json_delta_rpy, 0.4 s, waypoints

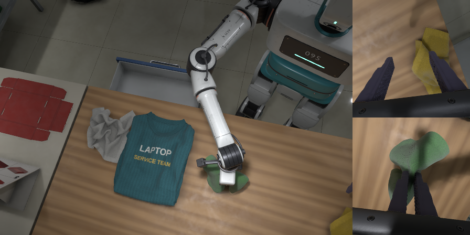R 562 -53 976, 2 1 -100, -88 -47 -2, 12. L 383 375 974, 11 9 -99, 2 100 9, 68. Base. Camera 742 -12 2072, -22 -27 -94, -55 83 -10

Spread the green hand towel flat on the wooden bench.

{"right": {"position": {"x": -40.5, "y": 12.6, "z": -19.5}, "rotation": {"roll": 0.4, "pitch": -0.3, "yaw": 0.2}, "grip": 0.06}, "left": {"position": {"x": -0.9, "y": 0.2, "z": 0.0}}, "base": {"forward": -0.1, "left": 0.0, "turn_left": 0.0}}
